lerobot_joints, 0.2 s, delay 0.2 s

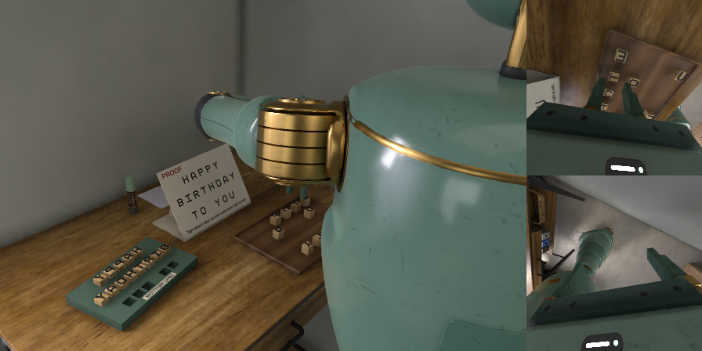R joints 4 140 3 137 152 -70 54, 273 -310 317, 0 0 -100, 0 -100 0, 110. L joints 77 34 -91 73 -127 93 -19, 527 227 66, -1 0 -100, -52 -85 1, 31. Torso joints 511. Base. Camera -517 249 643, 89 6 -46, 8 -100 3
{"right_j1.pos": 4.0, "right_j2.pos": 140.5, "right_j3.pos": 3.0, "right_j4.pos": 136.9, "right_j5.pos": 151.6, "right_j6.pos": -69.6, "right_j7.pos": 54.3, "right_grip.pos": 100, "left_j1.pos": 76.6, "left_j2.pos": 33.5, "left_j3.pos": -91.0, "left_j4.pos": 73.2, "left_j5.pos": -126.8, "left_j6.pos": 93.0, "left_j7.pos": -18.6, "left_grip.pos": 28, "t1.pos": 511.3, "forward.pos": 0.0, "left.pos": 0.0, "turn_left.pos": 0.0}

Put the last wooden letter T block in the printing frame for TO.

{"right_j1.pos": 4.0, "right_j2.pos": 140.4, "right_j3.pos": 3.0, "right_j4.pos": 136.9, "right_j5.pos": 151.7, "right_j6.pos": -69.6, "right_j7.pos": 54.3, "right_grip.pos": 100, "left_j1.pos": 75.1, "left_j2.pos": 32.4, "left_j3.pos": -90.8, "left_j4.pos": 71.1, "left_j5.pos": -127.1, "left_j6.pos": 91.0, "left_j7.pos": -18.5, "left_grip.pos": 28, "t1.pos": 511.3, "forward.pos": 0.0, "left.pos": 0.0, "turn_left.pos": 0.0}
